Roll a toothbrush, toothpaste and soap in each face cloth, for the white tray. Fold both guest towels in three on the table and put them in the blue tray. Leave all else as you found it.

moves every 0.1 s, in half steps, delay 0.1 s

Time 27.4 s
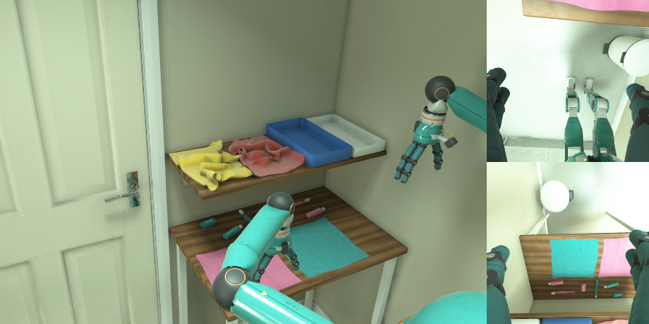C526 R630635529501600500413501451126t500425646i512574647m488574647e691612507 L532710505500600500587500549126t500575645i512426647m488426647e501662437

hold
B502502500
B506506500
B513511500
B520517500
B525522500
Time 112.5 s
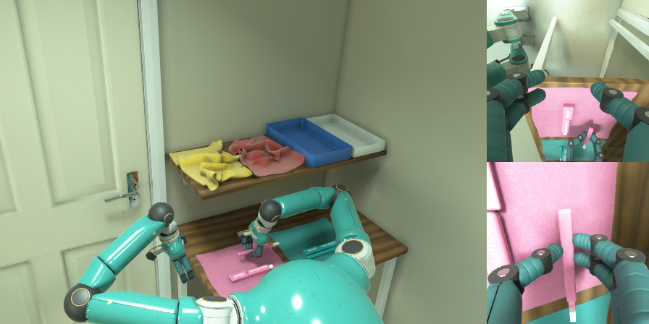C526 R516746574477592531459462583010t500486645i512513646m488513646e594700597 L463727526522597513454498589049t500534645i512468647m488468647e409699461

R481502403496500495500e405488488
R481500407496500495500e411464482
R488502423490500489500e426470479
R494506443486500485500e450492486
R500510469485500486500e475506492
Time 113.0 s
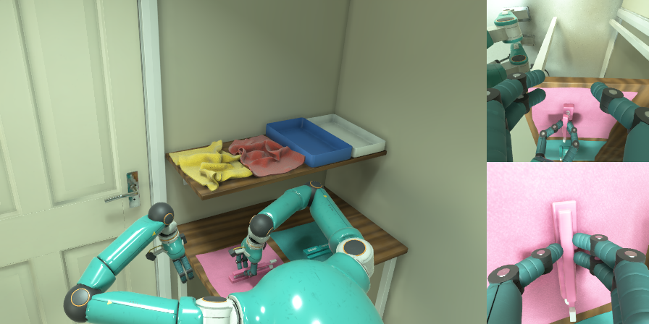C526 R512746550484595525457470585010t500486645i512513646m488513646e570695594 L462727525522597513454498589049t500534645i512468647m488468647e409699461

R499510490486500489500
R499508497486500492500
R501508498488500493500
hold
hold
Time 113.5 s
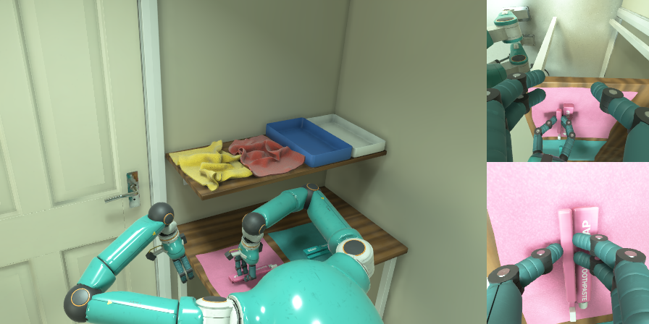C526 R512749547493599514455484588010t500486645i512513646m488513646e567698593 L463727526522597513454498589049t500534645i512468647m488468647e409699461

hold
R499500502m500493497
R498502503
R498502503
hold
hold
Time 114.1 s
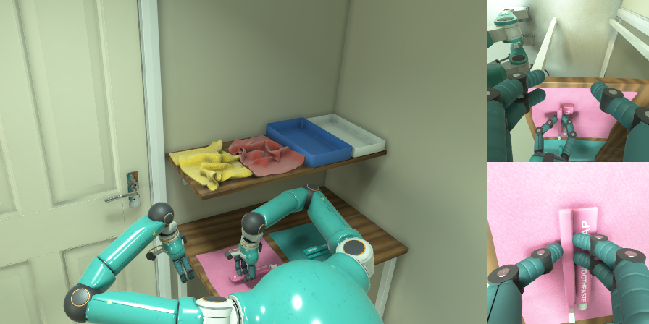C526 R512749548493599514455484588009t500486645i512513646m488513646e567698593 L463727526522597513454498589049t500534645i512468647m488468647e409699461

Rt500506498i500495498m500495498
Rt500502499i500498499m500498499
Rt500499500i500501500m500501500
Rt500498500i500502500m500502500
Rt500497500i500504500m500503500
Rt500496500i500504500m500504500
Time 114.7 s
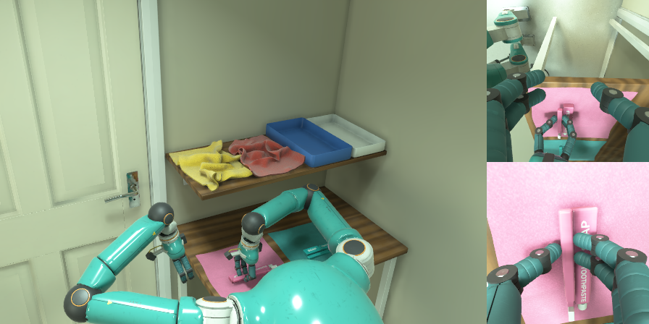C526 R512749548493599514455484588013t500484645i512514647m488514646e567698593 L463727526522597513454498589049t500534645i512468647m488468647e409699461

Rt500495500i500506500m500505500
Rm500505500
hold
Rt500499500
Rt500499500
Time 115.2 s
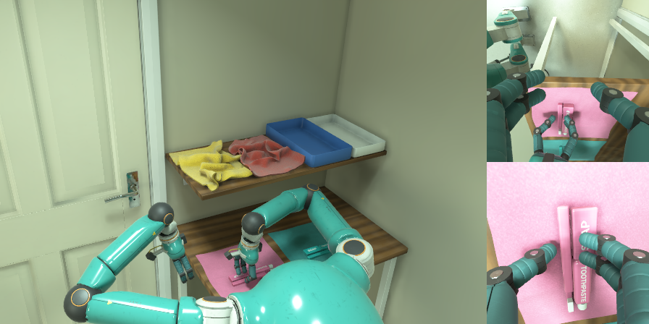C526 R512749548493599514455484588025t500479645i512521647m488521646e567698593 L463727526522597513454498589049t500534645i512468647m488468647e409699461

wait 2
R505492503494500510500
R510486506485500521500
R526486515483498520500
R541490525486498515500
R548494529487500513500
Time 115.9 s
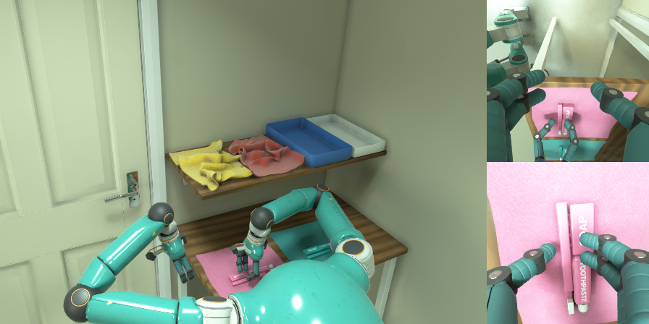C526 R514747549482598506457487589026t500478645i512521647m488521646e579700596 L463727526522597513454498589049t500534645i512468647m488468647e409699461

R545494527488500512500
R527496516
R510500506499500502500
R500500500
hold
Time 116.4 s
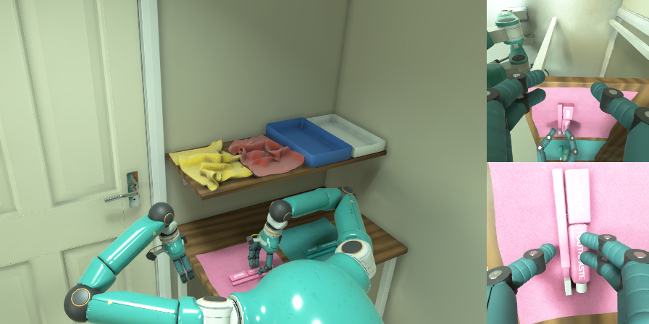C526 R523745554474597499457489590026t500478645i512521647m488521646e598702597 L463727526522597513454498589049t500534645i512468647m488468647e409699461

hold
hold
B496498500
B486491500
B473483500
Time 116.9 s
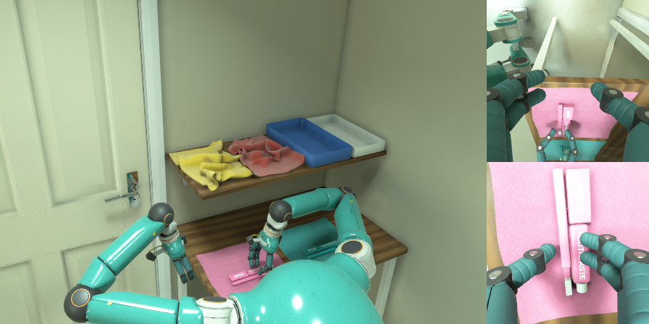C526 R523746554474597499457490590026t500478645i512521647m488521646e599702596 L463727525523597513454499589049t500534645i512468647m488468647e410699461

B464478500
B464478500
B473484500
B488493500
hold
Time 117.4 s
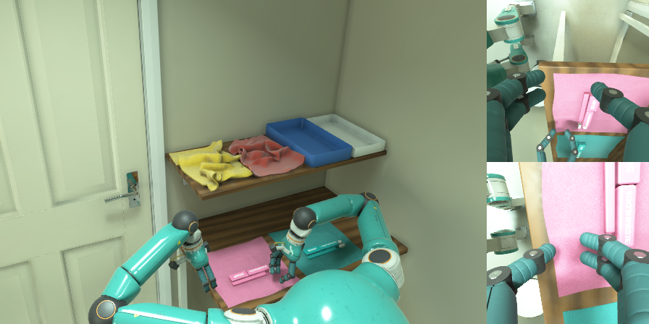C526 R541745544474596499457489590026t500478645i512521647m488521646e615702587 L481727515522597513454498589049t500534645i512467647m488467647e426699452

hold
hold
hold
hold
hold
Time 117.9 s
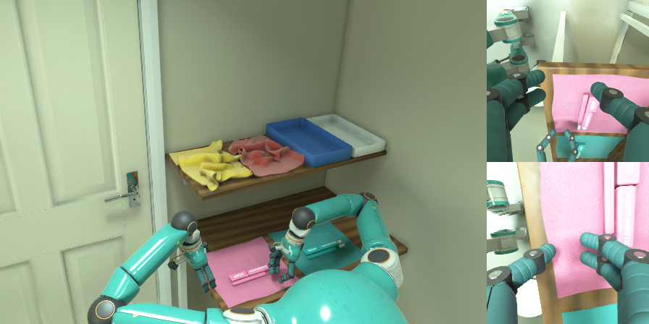C526 R540745545474597499457489590026t500478645i512521647m488521646e615702587 L480727516522597513454498589049t500534645i512467647m488467647e426699452

R514502508500500493500 L521520512494500510500t500496500i500504500m500504500
R529504517500500488500 L545538522487500522500t500489500i500511500m500511500
R535504523499498486500 L557544529485500529500t500493499i500506499m500506499e524502624
R533504522500498484500 L554544530485500529500t500498500i500502500m500502500e533480613
R533504519502500485500 L552544526485500526500t500498500i500502500m500502500e539470602
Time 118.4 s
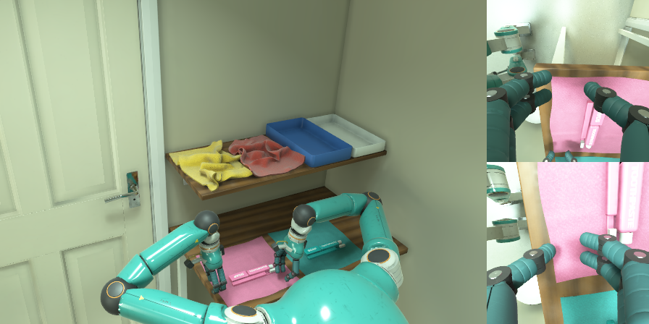C526 R546746548482598498456494589026t500478645i512521647m488521646e619701587 L489735521507600504454499589034t500526645i512475646m488475646e429701470

R533506519502500485500 L550542525486500524500t500487497i500510498m500510498e545472597
R524508514501500487500 L537536520t500498500i500503500m500503500e533486562
R511508509501500491500 L522530511500500500500t500495499i500505499m500505499
R504510505501500491500 L514526504504500493500t500503502i500498501m500498501
R507512504501500491500 L514526504505500491500i500499501m500499501
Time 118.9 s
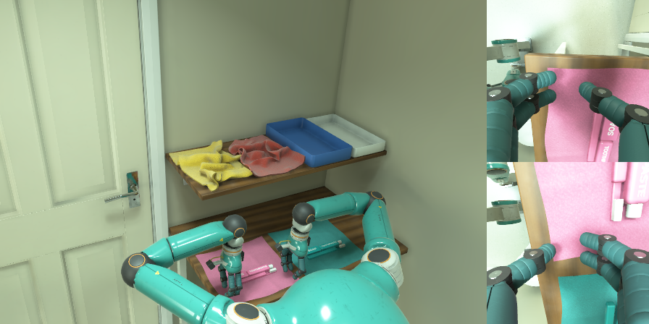C526 R552748552494600499455498589026t500478645i512521647m488521646e621700586 L498745525494600497454500589023t500520644i512480646m488480646e438696489

R509512505501498491500 L516526505505500491500
R509510505501498491500 L516524505504500493500
R503506502500500496500 L510516503
hold
L500500500
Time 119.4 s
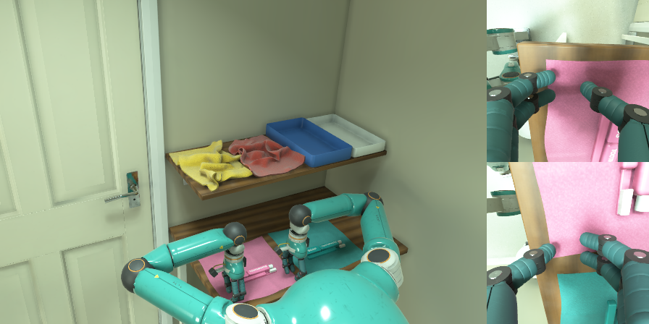C526 R554750553500600500455500589026t500478645i512521647m488521646e620701587 L502750526499600500455500589026t500522646i512479647m488479647e437701489

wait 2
R497508501 L497508501
R495514501 L497514501
R495512501 L497512501
R497508501 L500506500
L500504500
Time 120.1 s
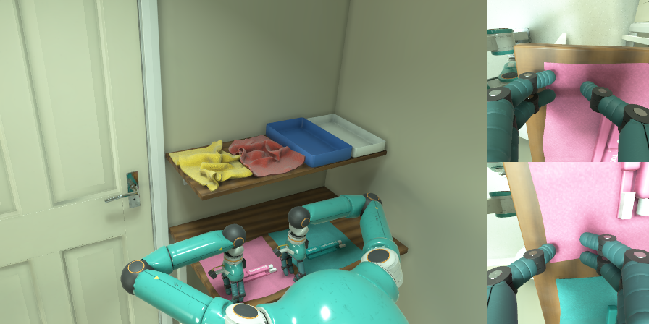C526 R553752553500600500455500589026t500478645i512521647m488521646e619702587 L501752526500600500454500589026t500522646i512479647m488479647e437702489

R500504500 L500504500
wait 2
Ri500501500
hold
Rm500501501 L500502500
R500504500 L500504500
R500506500 L500506500
hold
Rt500499500m500502501
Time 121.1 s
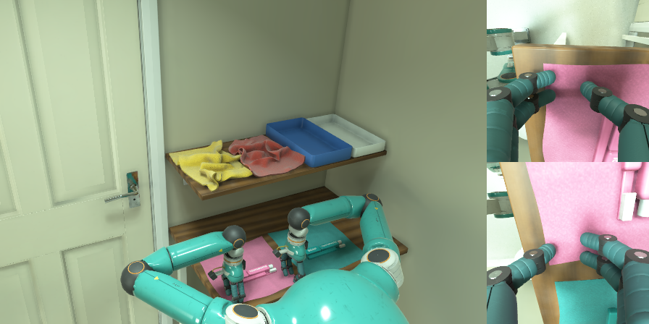C526 R553753553500600500455500589026t500478645i512521646m488521646e619703587 L501753526500600500455500589026t500522646i512479647m488479646e437703489

hold
Li500499500m500499500
Rt500503500i500496500m500497500 Lt500495500i500504500m500503500
R499506502t500504500m500496500 L499506502i500505500m500504500
R498506503t500504500i500495500m500496500 L498506503t500495500
R498506503t500504500i500495500m500496500 L497506505t500495500i500505500m500504500
R498506503t500504500i500496500m500496500 L497504505t500495500i500504500m500504500
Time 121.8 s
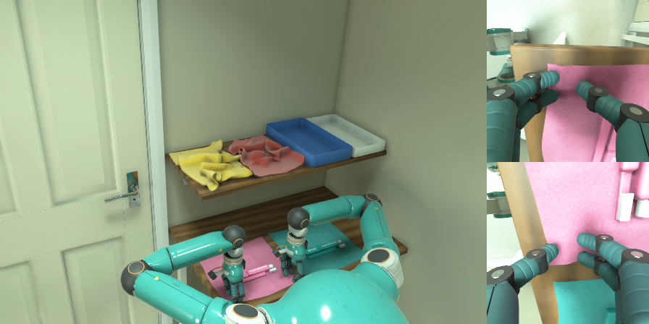C526 R553753554500600500455500589019t500481645i512517646m488517646e619703587 L501753527500600500454499589017t500518646i512483646m488482646e437703489

R497504505t500504500i500496500 L497504505t500495500i500504500m500504500
R497504505t500504501i500496501m500497501 L497504505t500495500i500504500m500504500
R497504505t500504501i500496501m500497501 L497504505t500495500i500504500m500504500
R499504506t500504500i500496500m500497500 L498504503t500495500i500504500m500504500
R499506506t500505500i500495500m500496500 L498504503t500495500i500504500m500504500
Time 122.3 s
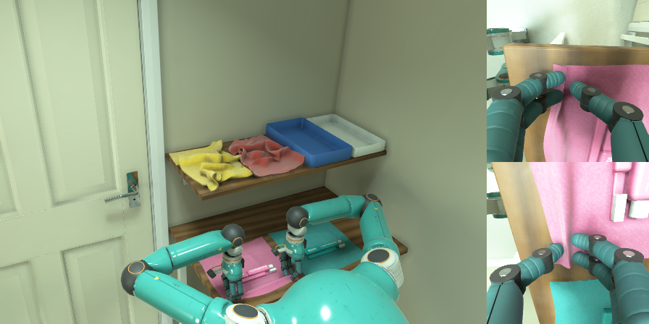C526 R552753555500600500455500589007t500487646i512511647m488512646e619703587 L500753528500600500454499589004t500510645i512489646m488488646e437703489

R497506505t500505500i500495500m500496500 L498504503t500495500i500504500m500504500
Rt500504500i500495500m500496500 L498504503t500495500i500504500m500504500
Rt500504500i500495500m500496500 Lt500495500i500505500m500504500
Rt500504500i500495500m500496500 Li500505500m500504500
Rt500505500i500494500m500496500 Lt500500499i500506500m500505500
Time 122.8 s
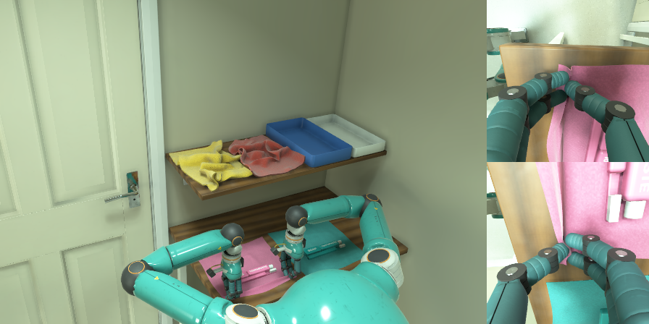C526 R552753556500600500455500589000t500493646i512505647m488506646e619703587 L500753529500600500454499589000t500505646i512493647m488492647e437703489

Rt500500499i500499499m500495500 Lt500500499i500507499m500506499
Rt500500499m500494500 Li500502499m500506499
Rt500510496i500491496m500494497 Lt500494497i500504498m500504498
Rt500518492i500485494m500489494 Lt500485493i500510495m500509495
R503504499t500524487i500481491m500484491 L500504500t500479489i500516492m500514493
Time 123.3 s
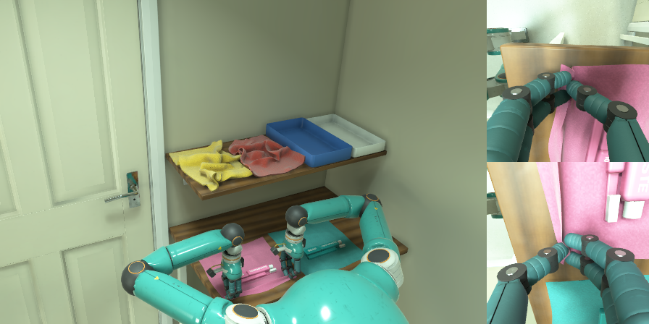C526 R552753556500600500455500589000t500492646i512505647m488504647e619703587 L500753529500600500455500589000t500507646i512496647m488496647e437703489

R501494503m500484491 L498492503t500477487i500518491m500515492
R499482506 L493480508
R495472513 L490472513t500486491i500512493
R490470520 L489472519498500499500t500487492
R487476530497500498500 L485476529497500498500
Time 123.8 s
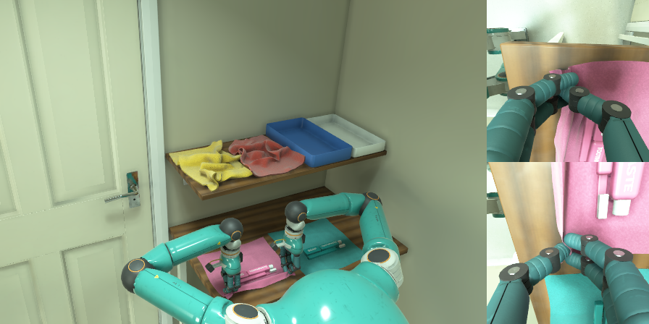C526 R551750557500600500455500589000t500494646i512504647m488504646e619701587 L499749531500600500455500589000t500497642i512503644m488500644e437701489

R484482535493500496500 L482482534493500496500
R482492538491500495500 L480492537491500495500
R480500537490500494500 L480500537489500496500
R481508535488500493500 L482508534487500495500
R486512531488500493500 L484512530488500493500
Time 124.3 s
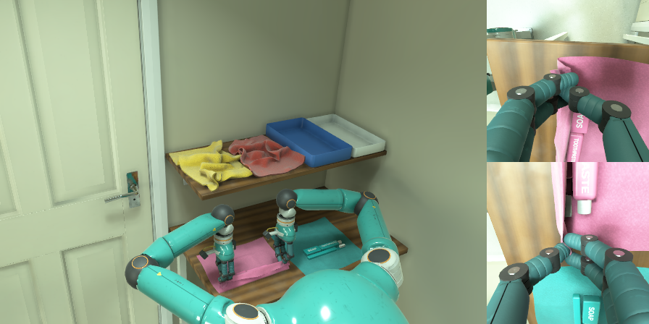C526 R546746567504600492455509589000t500494646i512504647m488504646e616701587 L494746540504600492455509589000t500497642i512503644m488500644e439700492

R487516525489500496500 L485516526490500494500
R490516520492500498500 L488516521492500498500
R496510511 L494510510
R500504504 L498504503500500500500
hold
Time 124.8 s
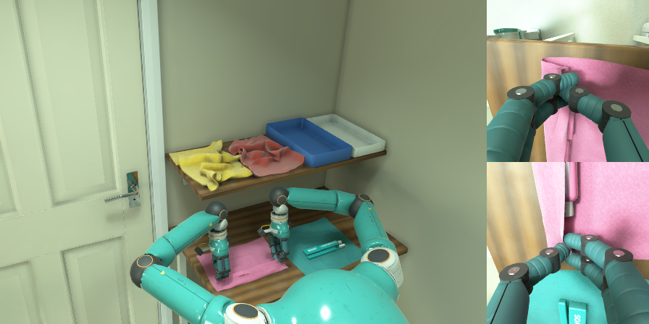C526 R544749572508598484456518588000t500494646i512504647m488504646e612704587 L492749545508598484455518588000t500497642i512503644m488500644e442703496

hold
R497502505 L498500503502500501500
R495502509503500502500 L495502509503500502500
R496504511506500501500 L494502510503500502500
R497504510 L495502509503500502500
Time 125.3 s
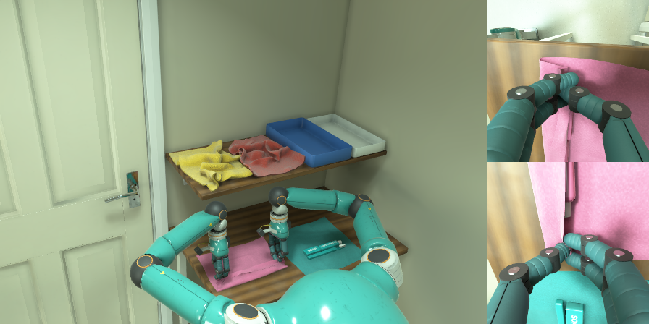C526 R543750573507599486455516588000t500494646i512504647m488504646e612704587 L491749547507599486455516588000t500497642i512503644m488500644e442703496

R497504505502500501500
hold
R502500501
hold
Rm500485492 L499500502i500510495
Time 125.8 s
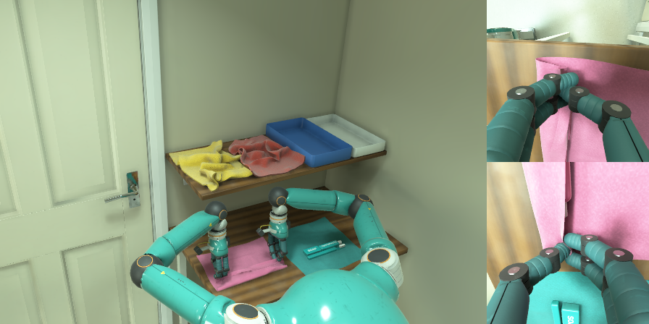C526 R543750574506599487455514588000t500494646i512504647m488504646e612704588 L490749548506599487455514588000t500497642i512503644m488500644e442703496

R498500503502500501500t500513492i500490494m500493495 L497502505502500501500t500496496i500502498m500503497
R496500507t500496498i500505498m500507499 L498502508503500502500t500512502i500487502m500489501
R495500509502500501500t500485500i500516499m500516500 L498502508t500524503i500479502m500482502
R495502509503500502500t500482501i500517500m500518501 L498502508502500501500i500481503m500480503
R495502509 L497502510503500502500t500523506i500479505m500481504
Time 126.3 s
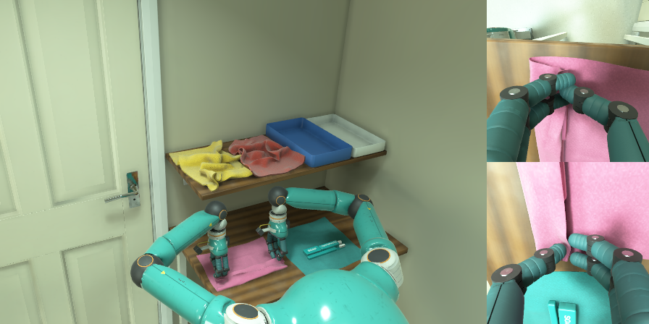C526 R542750576506599489455513589010t500486645i512513646m488513646e612704588 L490750549506599489455513588000t500506641i512495643m488492644e442703496

R494500510503500502500t500495500m500506500 L496502511t500510502i500489502
R490500517505500503500i500502500m500501500 L491502518505500503500
R487500525508500502500 L486500527507500504500
R484500530510500503500 L484500530510500503500i500499500
R482500534509500505500 L482500534510500503500i500499500
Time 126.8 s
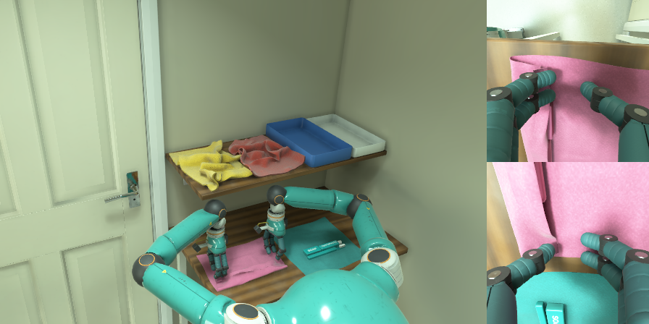C526 R540750580504600493455508589027t500477645i512522646m488522646e611704588 L488750553503600493455508589026t500522645i512479647m488479647e443703497

R477500542507500504500e488490500 L477500542507500504500
R474500552e477492500 L474500552
R470502559503500502500 L471502557503500502500
R470502559 L470502559
R471502557503500502500 L471500557503500502500
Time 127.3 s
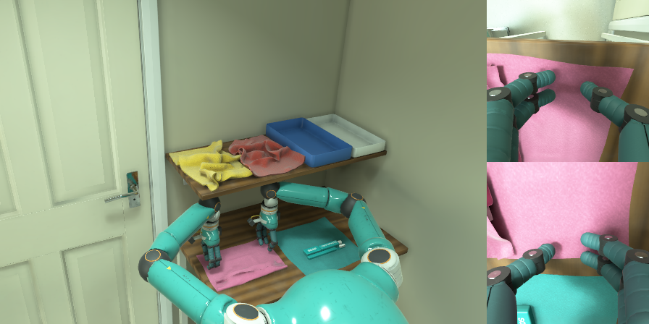C526 R533751592501600498455503589027t500477645i512522646m488522646e606703588 L481751566501600498455503589027t500523645i512478647m488479647e446703502

R473502554503500502500 L473502554503500502500
R484502535 L482502534
hold
hold
hold
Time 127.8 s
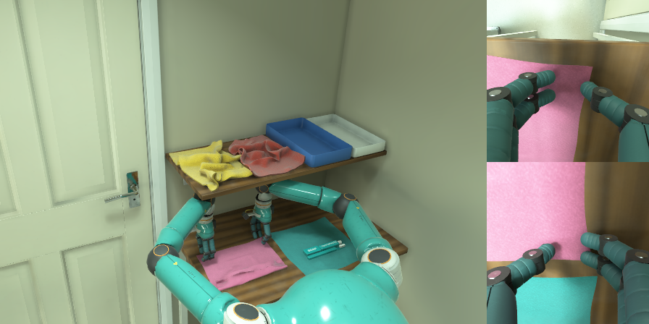C526 R528751603500600499455501589027t500477645i512522646m488522646e600704587 L476751576500600499455501589027t500523645i512478647m488479647e451702507

R500504500 L502504501
R500508500 L502508501
R499510497 L504510500
R499508497 L503508499
R500508500 L503508499
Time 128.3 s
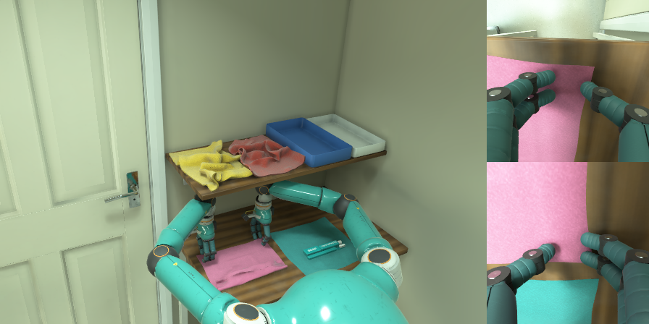C526 R528752603500600499455501589027t500477645i512522646m488522646e600704587 L477752577500600500455500589027t500523645i512478647m488479647e451703507

L500506500
R500506500 L500504500
L500504500
L500504500
R500506500500500500500
Ri500500501
Rm500501501
Rt500503501i500497501m500497501 Lt500496500i500504500m500504500
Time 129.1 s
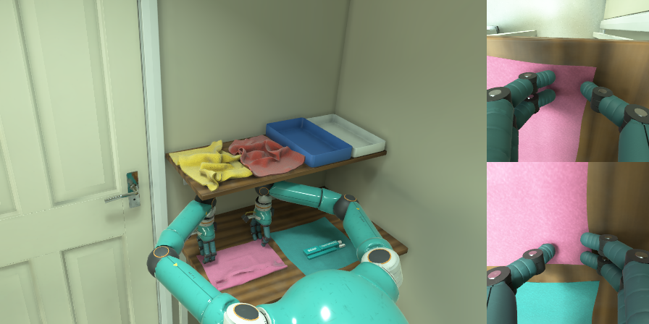C526 R528753603500600500455500589027t500477645i512522646m488521646e600705587 L477753576500600500455500589026t500523645i512479647m488479647e451704507

R501506498t500504500i500495500m500496500 L501504498t500495500i500505500m500505500
R502506497t500505500i500495500m500495500 Lm500505500
R503506495t500505500i500494500m500495500 L500504496t500495500i500505500m500505500
R503506495t500505500i500495500m500496500 L500504496t500495500i500505500m500505500
Rt500505500i500495500m500496500 L500504496t500495500i500505500m500505500
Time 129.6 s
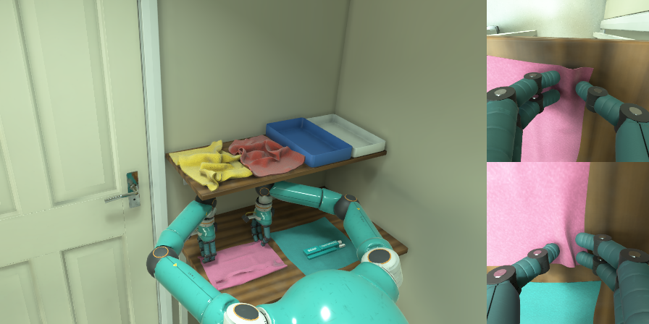C526 R528753602500600500455500589015t500483645i512515647m488516646e600705587 L477753576500600500455500589014t500516645i512484646m488485646e451704506

R504506498t500505500i500495500m500496500 L502504497t500495500i500505500m500505500
R505506496t500505500i500495500m500496500 L502504497t500496500i500505500m500505500
Rt500505500i500495500m500496500 L502504497t500496500i500505500m500505500
R502506497t500504500i500495500m500496500 L500504496t500496500i500505500m500505500
R502506497t500504500i500495500m500496500 L500504496t500496500i500505500m500505500
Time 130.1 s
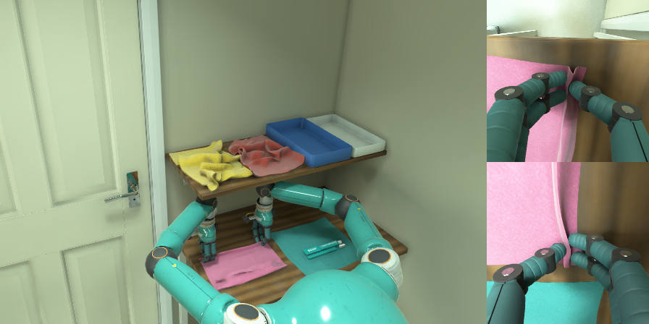C526 R529753601500600500455500589003t500490645i512509647m488511646e601705587 L478753575500600500455500589002t500510645i512491646m488491647e450704506

R504506498t500504500i500495500m500496500 L500504496t500496500i500505500m500505500
R504506498t500504500i500495500m500496500 L500504496t500496500i500505500m500505500
Rt500505500i500495500m500496500 Lt500495500i500505500m500506500
Rt500503500i500499499m500495500 Lt500496498i500503498m500503498
Rt500500499m500494500 Lt500491496i500507497m500507497
Rt500503499i500497499m500495499 Lt500489495i500509496m500509496
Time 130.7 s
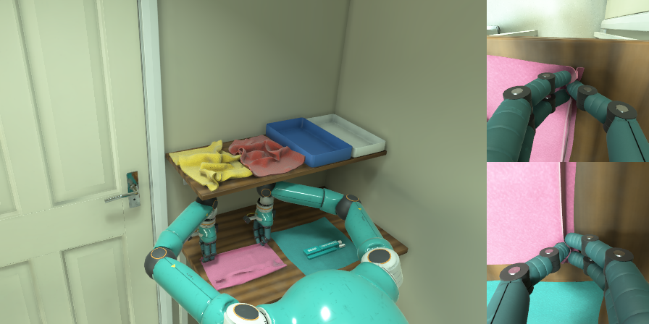C526 R529753600500600500455500589000t500493646i512506648m488507647e602705587 L478753574500600500455500589000t500508647i512495648m488496648e450704505

Rt500506497i500494498m500496498
Rt500510496i500492497m500495497
Rt500511495i500491496m500494496
hold
Rm500493497
hold
R503506499503500499500i500492497 L499504497502500501500
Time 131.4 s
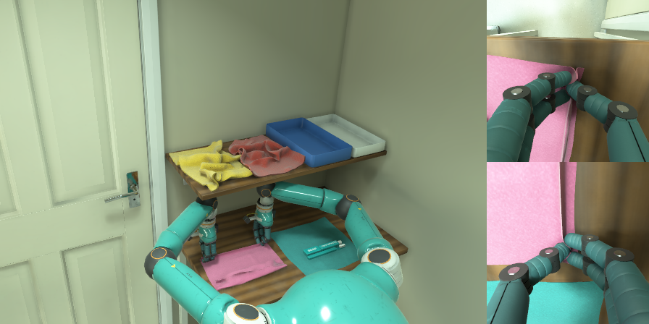C526 R529753600500600500455500589000t500494646i512505647m488506647e602705587 L478753574500600500455500589000t500507646i512496647m488496647e450704505

R505498496513500505500 L501496494514500508500e482490480
R508488491525500513500 L502488489527500514500
R511476486532500517500 L506474485532500517500
R511466481534500518500 L510466480532500517500
R513458478534500518500e539474497 L511458474532500517500
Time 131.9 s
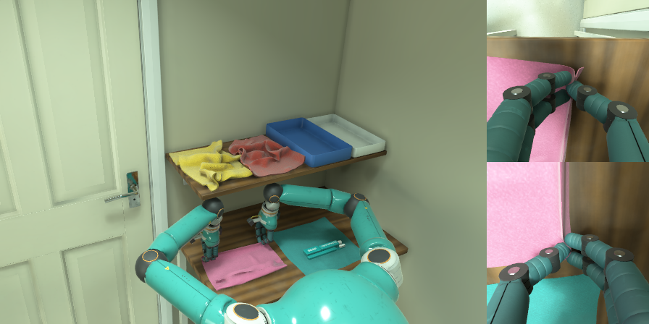C526 R531750598490598519456479587000t500494646i512505647m488506647e609704588 L479749572490598519456478587000t500507646i512496647m488496648e445702500

R517454471532500517500e537472496 L514454469532500517500
R520450463529500515500e533474496 L518450462530500513500
R524450456523500512500e524474495 L522450455525498513500
R529452447515500506500e515470495 L526452448514498508500
R533462441 L529462440503500502500
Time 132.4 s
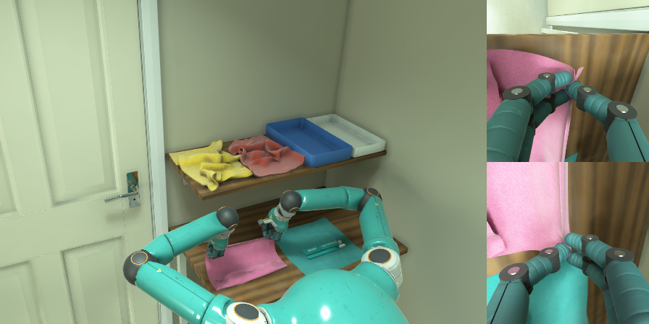C526 R535736589477587544460451578000t500494646i512505647m488506647e618697587 L484736562477587544461450577000t500507646i512496647m488496648e439696491

R532472438497500498500 L531472437497500498500
R533484436491500495500 L532484435490500497500
R534498434486502492500 L532498435485500494500
R534512434483502490500 L532510435484500492500e500488496
R531528440483500490500 L530528439482500491500
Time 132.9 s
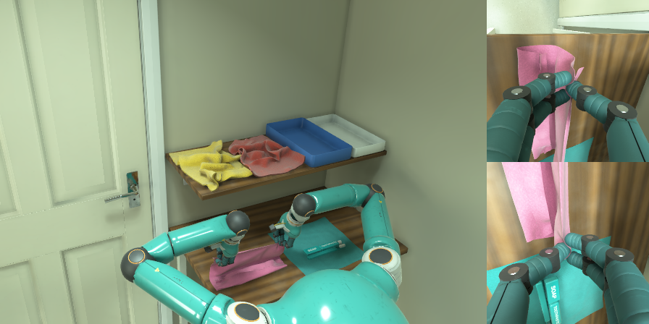C526 R544732571480590539460456580000t500494646i512505647m488506647e619692586 L493732545480590540460456580000t500507646i512496647m488496648e438691488

R528540445483500490500e501506503 L528540445480500490500
R523548453478500489500e501512503 L525548454478500489500
R519552465477500488500 L517554464478500489500
R514552473477500488500 L514552473477500488500
R510548480479498488500 L510546480477500488500
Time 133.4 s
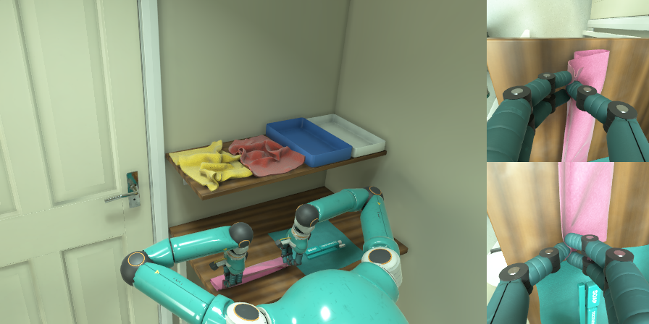C526 R551743558488597523457474586000t500494646i512505647m488506647e619695586 L499743532488596524457473586000t500507646i512496647m488496648e438694489

R507538488481498489500 L505538487478500489500
R503528495482500491500 L503528495482500491500
R501518498487500495500 L501516498490500494500
hold
hold
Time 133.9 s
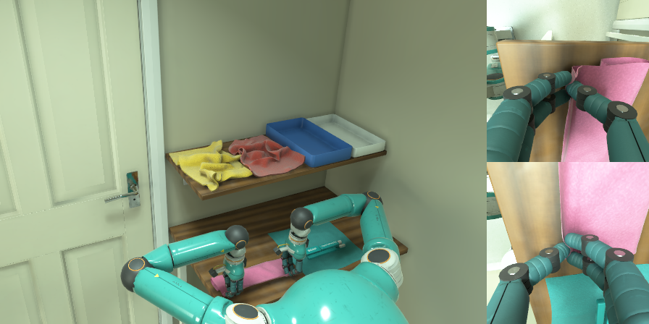C526 R552751556495599510455489589000t500494646i512505647m488506647e619701587 L500751530495599510455489589000t500507646i512496647m488496648e437700489

hold
R502502497498500499500 L502502497496500500500
R504504493497500498500 L504504493494500499500
R505504491495500497500 L503504490495500497500
R505504491495500497500 L503504490497500498500
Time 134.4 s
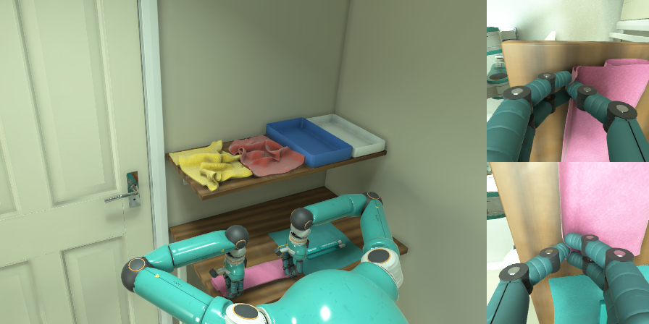C526 R553751555496600508455491589000t500494646i512505647m488506647e619701587 L501751529496600508455492589000t500507646i512496647m488496648e437700489

hold
R501502498
hold
hold
R502500497t500507497i500494497m500495498 L500500496498500499500t500492496i500506497m500506497
R504502493498500499500t500498498i500503498m500504499 L502500492t500501498i500496498m500496498
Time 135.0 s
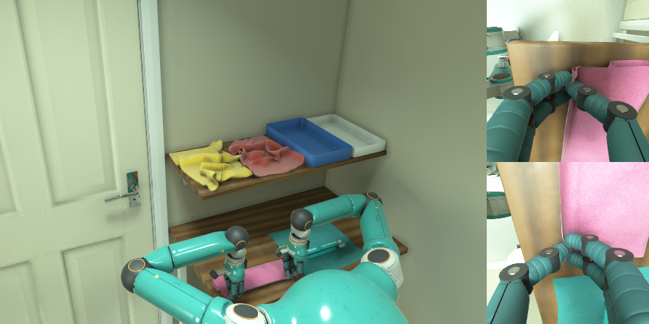C526 R553752554497600507455493589000t500494646i512505647m488506647e619701587 L502752527497600506455493589000t500507646i512496647m488496648e437701489

R502502492t500487500i500513499m500513500 L502500492t500512499i500486499m500486499
R502502492497500498500t500484500i500516500m500515500 L504500493498500499500t500515500i500483500m500483500
R502500492t500486501 L504502493t500513501
R504498493t500493500 L505500491498500499500
R505488491498498499500t500498500 L506488490497500498500t500502500
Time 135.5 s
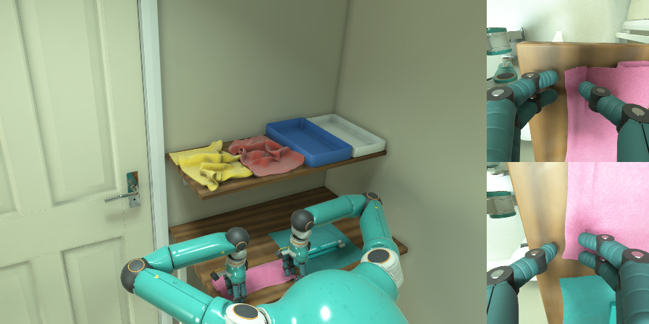C526 R554752552498600505455495589024t500478646i512520647m488520646e619701587 L502752525498600505455494589024t500521646i512480647m488480647e437701489

R504476489497500498500 L506476490497500498500
R502464492492500498500 L503464495495500497500
R501462498490500497500 L501460498493500496500
R500474500 L500474500
R500490500
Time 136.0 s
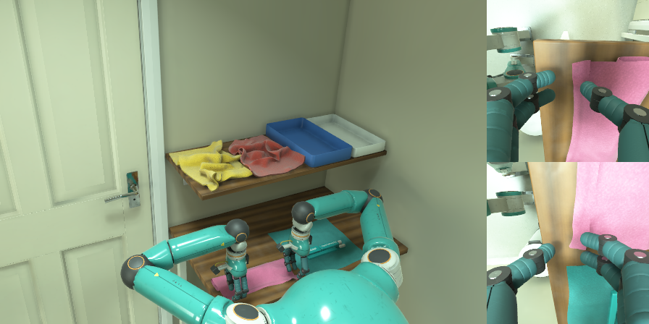C526 R555744550500600500455500589027t500477646i512522647m488521647e619698587 L503744524500600501455499589026t500522646i512478647m488478647e437697489

L500500500
hold
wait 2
B501501496
B503503485
B505505470
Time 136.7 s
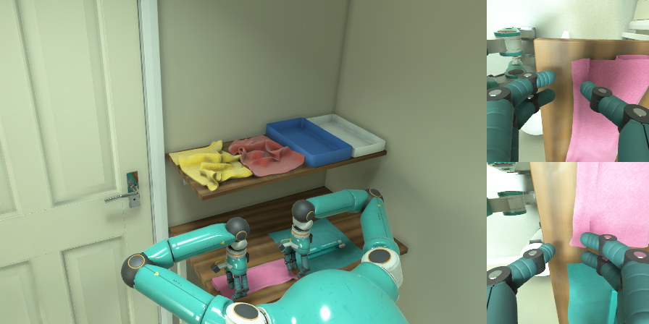C526 R556744550500600500456500590027t500477646i512522647m488521647e619697586 L504744524500600501456499590026t500522646i512478647m488478647e438697490

B507507455
B508509442
B510510433
B511511430
B511511430
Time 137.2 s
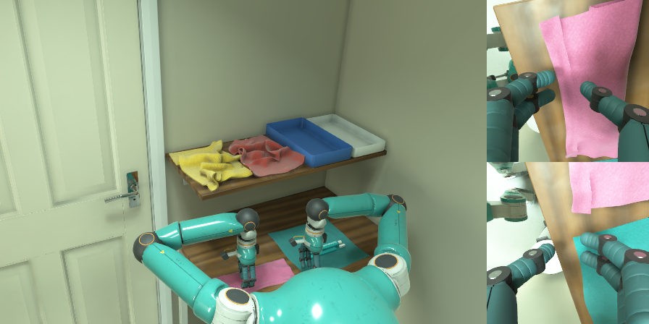C526 R569744553500600500474500597027t500477646i512522647m488521647e636697577 L513744538500600501475500597026t500522646i512478647m488478647e440697514

B510510435
B509509442
B507507454
B504505468
B502502485
